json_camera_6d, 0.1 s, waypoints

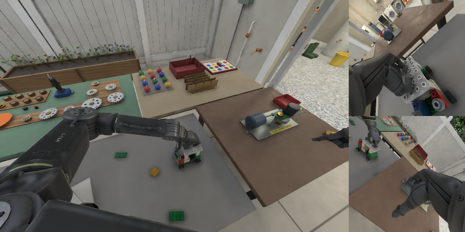R 468 104 363, 0 67 74, -42 -67 61, 60, tips 13 -10 103, 13 87 105, 5 36 62, -8 34 55, -18 33 50. L 83 155 612, 0 66 75, -94 25 -22, 6, tips 14 -26 89, 15 -53 91, 5 -37 58, -8 -35 51, -18 -34 46. Base. Head 10 48. Camera 1431, 0 -67 -74
{"right": {"position": [0.468, 0.104, 0.363], "rotation": [-0.906, 0.315, -0.283, -0.424, -0.671, 0.609], "gripper": 0.060, "thumb": [0.013, -0.010, 0.103], "index": [0.013, 0.087, 0.105], "middle": [0.005, 0.036, 0.062], "ring": [-0.008, 0.034, 0.055], "little": [-0.018, 0.033, 0.050]}, "left": {"position": [0.083, 0.155, 0.612], "rotation": [0.337, 0.703, -0.626, -0.942, 0.253, -0.222], "gripper": 0.006, "thumb": [0.014, -0.026, 0.089], "index": [0.015, -0.053, 0.091], "middle": [0.005, -0.037, 0.058], "ring": [-0.008, -0.035, 0.051], "little": [-0.018, -0.034, 0.046]}, "base": [0.000, 0.000, 0.000], "head": [0.174, 0.839]}

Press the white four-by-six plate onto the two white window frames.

{"right": {"position": [0.468, 0.103, 0.363], "rotation": [-0.907, 0.306, -0.290, -0.421, -0.672, 0.610], "gripper": 0.060, "thumb": [0.013, -0.010, 0.104], "index": [0.012, 0.089, 0.104], "middle": [0.005, 0.036, 0.063], "ring": [-0.008, 0.034, 0.055], "little": [-0.018, 0.033, 0.050]}, "left": {"position": [0.082, 0.168, 0.625], "rotation": [0.326, 0.703, -0.632, -0.945, 0.245, -0.215], "gripper": 0.005, "thumb": [0.015, -0.027, 0.089], "index": [0.015, -0.051, 0.091], "middle": [0.005, -0.037, 0.059], "ring": [-0.008, -0.035, 0.051], "little": [-0.018, -0.034, 0.047]}, "base": [0.000, 0.000, 0.000], "head": [0.174, 0.828]}
